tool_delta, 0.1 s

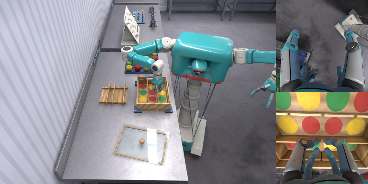R 139 996 1132, 4 100 1, 70 -4 71, 22, tips 0 -17 123, 18 0 123, 0 18 123, -18 0 124. L 700 772 805, 0 100 0, -94 0 34, 126, tips 0 73 123, 73 0 123, 0 -73 123, -73 0 123. Base. Camera 1067, 0 67 74, 100 0 0

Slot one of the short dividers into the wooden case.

R517485462500500501501t500499500i500500500m500500500r500500500 L500501499500500500500 B500500500
